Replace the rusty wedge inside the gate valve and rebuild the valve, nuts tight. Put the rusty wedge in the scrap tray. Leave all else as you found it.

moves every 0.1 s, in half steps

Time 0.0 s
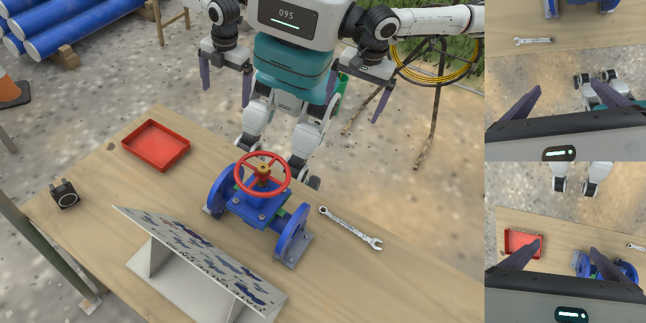C551 R490677452500600500585500448128e444621510 L579672433500600500415500552128e651610452

hold
L500482500
L500456500
L500440500
L500440500
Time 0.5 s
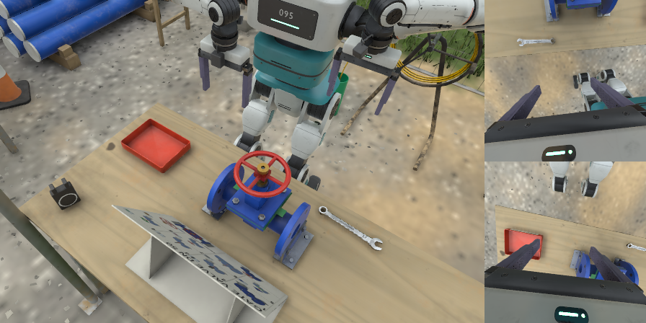C551 R490677452500600500585500448128e444621510 L579662433500600500415500552128e650607454

L500458500
hold
L500498500
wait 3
R500498500 L500498500
R500488500e500488500 L500490500e500490500
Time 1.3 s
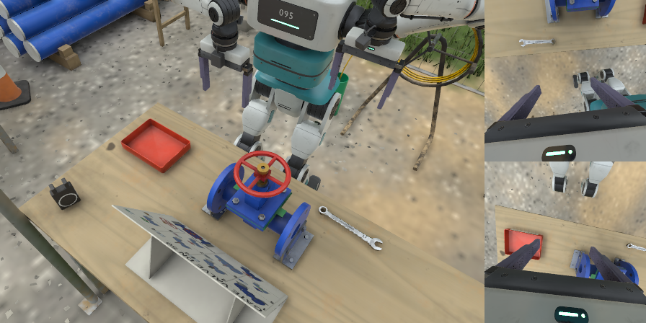C551 R490677452500600500585500448128e444621510 L579658433500600500415500552128e649605455

R500474500e500474500 L500476500e500476498
R500466500e500466500 L500466502e500466498
R500472500e500470500 L500472502e500470500
R500486500 L500486500e500484500
hold
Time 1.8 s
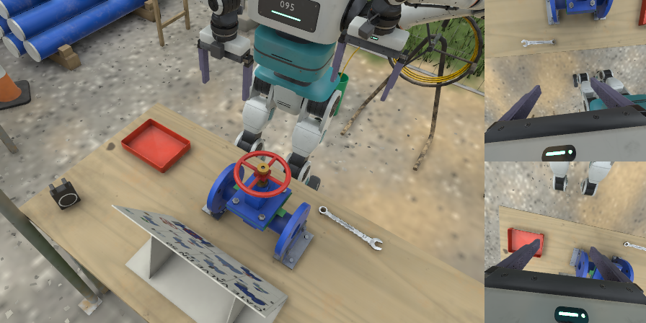C551 R490670452500600500585500448128e444614510 L579651433500600500415500552128e649598455

hold
hold
L500498500
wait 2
L502500498
L506500496500498502500
L508498496500494504500e510506508
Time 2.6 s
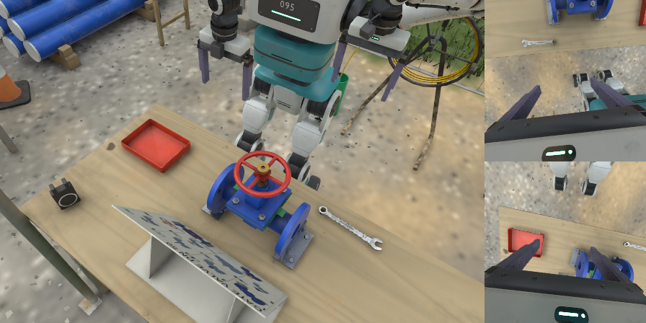C551 R490670452500600500585500448128e444614510 L579651433499600500414499552128e650599455

L512498494500492504500e512504510
L514498494502492504500e514508510
L516500492502492506500e518512512
L518500490502492508500e520516514
L518500490502490508500e522518514
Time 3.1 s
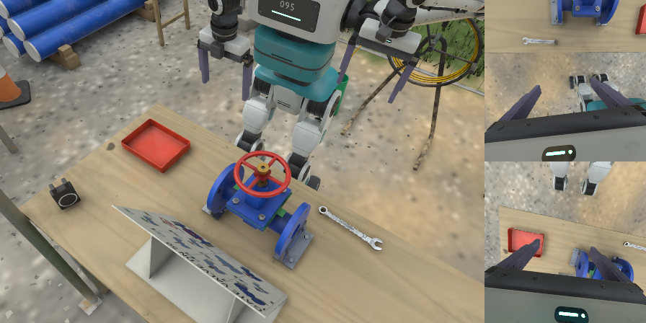C551 R490670452500600500585500448128e444614510 L583651431495600501411495546128e655602458

L520502490502488508500e522520514
L520504490504488510500e524524514
L520506490504488512500e524530514
L518508490504488512500e522532512
L514510490506490514500e522536510
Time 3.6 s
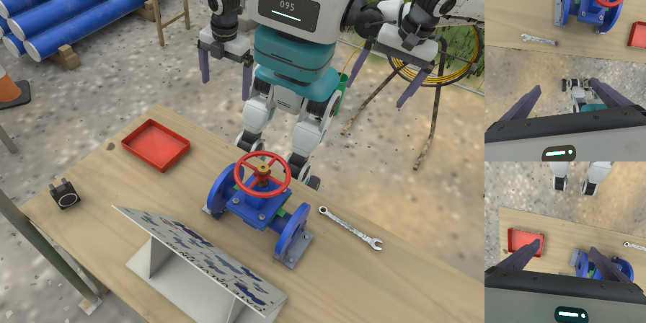C551 R490670452500600500585500448128e444614510 L588652428484599503408484535128e662610461

L512512492508492514500e520540506
L508514492508492514500e518542504
L504516492508494516500e514542502
L498516494508496516500e510542498
L492518496510498516500e506544492
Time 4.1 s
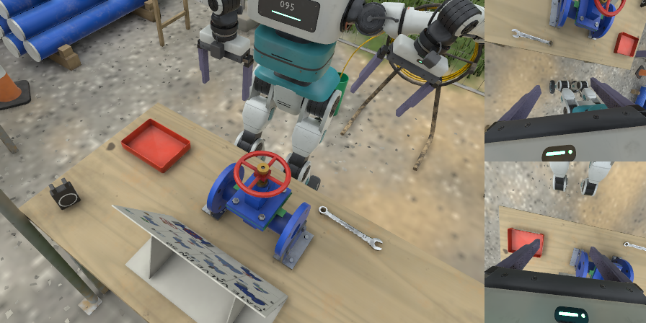C551 R490670452500600500585500448128e444614510 L590656426467594510410466526128e666622462

L484520496510500514500e500544484
L478520496508502514500e496548478
L474518498508506514500e494546476
L468516499508508512500
L462516501508510508500
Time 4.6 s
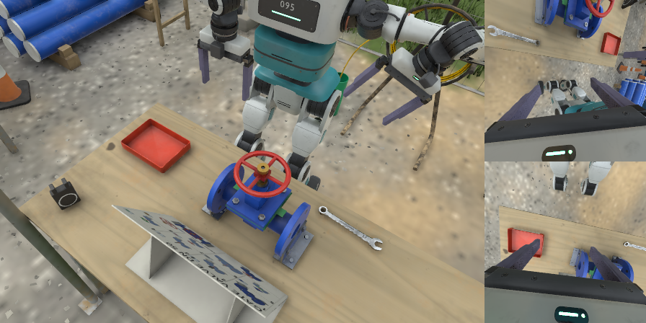C551 R490670452500600500585500448128e444614510 L584661425456588519416453525128e665634456

L458514501506512508500e475532460
Re502496500 L456510501504512506500e473518464
L458508501502514504500e471510462
Re500500502 L456504501500518500500e465502459
L458504501498518498500e465494461
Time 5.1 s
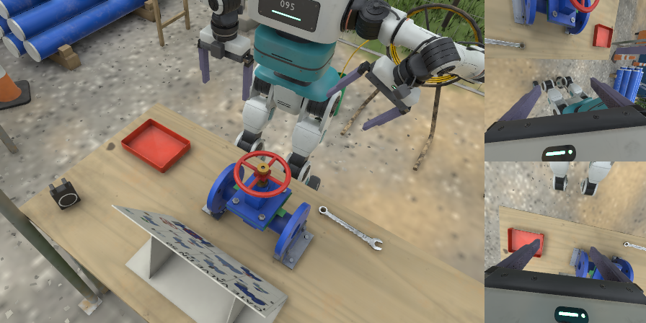C551 R490670452500600500585500448128e444613510 L572664425456585529422447535128e656639446

Re500500500 L462502499496516496500e467488467
Re500502500 L466502499494514494500e468480471
L470498498492514492500e468474475
L474498496492514490500e470470476
L478496494490512490500e468464479
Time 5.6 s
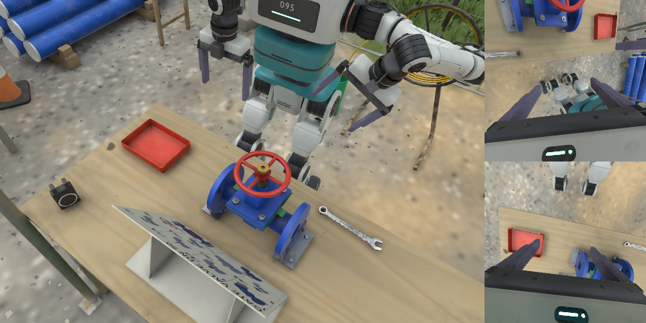C551 R490670452500600500585500448128e444613510 L563664425466589530425455549128e647633437

L484496492490510488500e472460484
L490494490488510488500e474458488
L494490486488508486500e476456492
L498490484486506486500e478454496
L502490482486504486500e482456500
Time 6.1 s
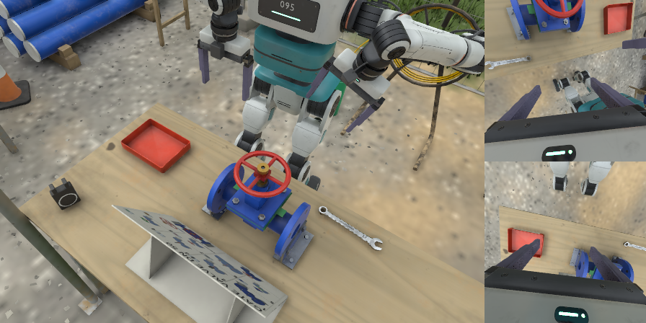C551 R490670452500600500585500448128e444613510 L560662422478595523425469558128e640622434

L508488480486504488500e486458504
L512486478486502488500e488460506
L514486478488500488500e490462508
L514486480488500488500e490462510
L514484482488500490500e494466512
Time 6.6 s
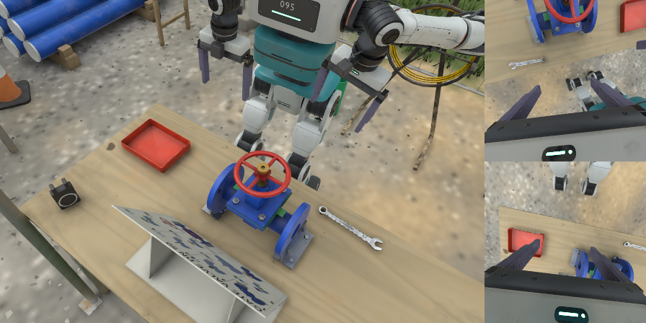C551 R490670452500600500585500448128e444613510 L563659416491599510424487563128e637611436

L514484484490500492500e494468512
L514486484492498492500e496474510
L514488486492498492500e496480508
L512490488494500494500e498484508
L510492492496500496500e498486508
